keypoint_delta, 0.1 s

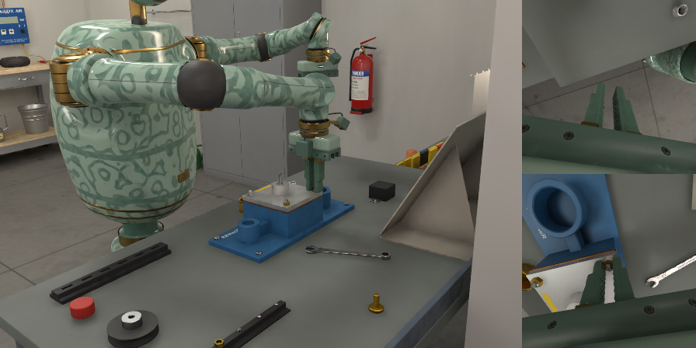R 105 394 1112, 0 100 -1, 73 0 -68, 12. L 157 278 1527, 0 100 0, -96 0 -28, 13. Base. Camera 491, -1 31 95, 100 4 0

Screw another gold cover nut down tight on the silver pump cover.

R501500500516499497482499503 L500500500 B500500500
